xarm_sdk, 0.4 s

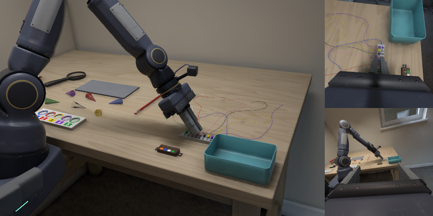R 460 -90 1102, -11 98 -16, 99 10 -10, 110. L 414 464 831, 55 4 -83, 6 -100 0, 7. Camera 759 -209 1282, -50 74 -45, 85 53 -7
right.set_servo_cartesian([459.8, -90.1, 1101.5, -148.5, -79.1, 64.7])
right.set_gripper_position(850)
left.set_servo_cartesian([413.9, 463.6, 831.4, -179.9, -33.7, 3.6])
left.set_gripper_position(53)

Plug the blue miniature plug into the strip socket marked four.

right.set_servo_cartesian([459.7, -90.2, 1101.5, -148.7, -79.1, 64.9])
left.set_servo_cartesian([413.2, 463.6, 825.6, -180.0, -33.6, 3.7])
left.set_gripper_position(35)
